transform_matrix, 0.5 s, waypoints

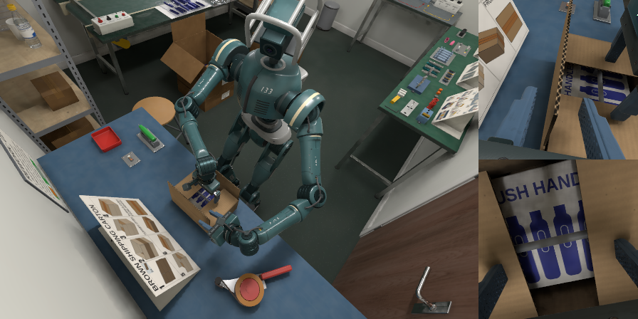R 465 109 111, 0 0 -100, 8 -100 0, 110. L 551 217 168, 10 -86 -50, -100 -9 -3, 44. Base. Camera 748 452 1019, -46 -33 -82, -71 70 11
right matrix: 0.997 0.082 0.002 0.465 0.082 -0.997 -0.004 0.109 0.002 0.004 -1.000 0.111; gripper: 0.110
left matrix: 0.018 -0.995 0.096 0.551 -0.503 -0.092 -0.859 0.217 0.864 -0.033 -0.502 0.168; gripper: 0.044
base: 0.000 0.000 0.000

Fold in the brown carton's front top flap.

right matrix: 0.997 0.082 -0.002 0.464 0.082 -0.997 -0.002 0.109 -0.002 0.001 -1.000 0.108
left matrix: 0.017 -0.995 0.099 0.552 -0.503 -0.094 -0.859 0.204 0.864 -0.035 -0.502 0.160; gripper: 0.004
